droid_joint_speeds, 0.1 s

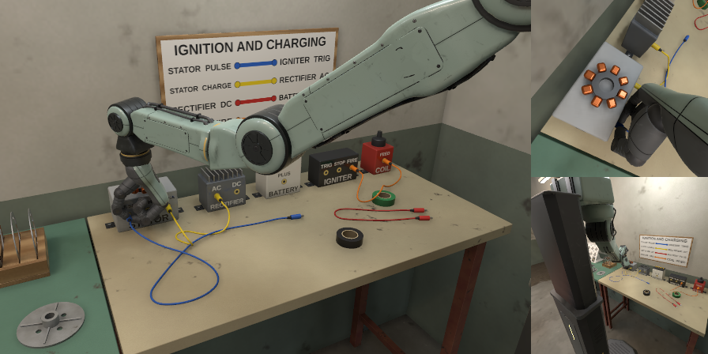R joints -29 46 47 -3 -93 128, 693 344 38, 12 56 -82, -11 -81 -57, 1, tips 21 42 128, 24 68 131, 8 54 76, -13 51 67. Torso joints 675. Base. Camera -225 502 562, 79 -45 -42, -49 -87 1

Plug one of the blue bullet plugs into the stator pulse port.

[0.00, 0.01, -0.01, 0.00, 0.01, 0.00, 0.99, -0.001, -0.017, -0.005, -0.003, 0.011, -0.002, 0.000, 0.000, 0.000, 0.000, 0.000, 0.000, 0.000, 0.000, 0.000, 0.00]
